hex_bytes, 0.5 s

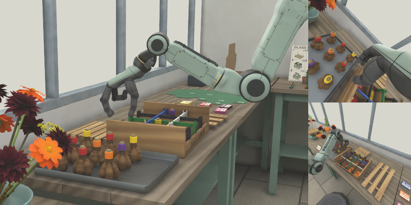R -108 316 1402, 1 100 0, -98 1 17, 51, tips 20 21 149, 31 91 150, 8 92 150, -13 48 79. Base. Camera 467, 0 20 98, 100 -1 0

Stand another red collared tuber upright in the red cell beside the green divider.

9B190E7FB8008008008D5800800800800800800800800800800800800800800800
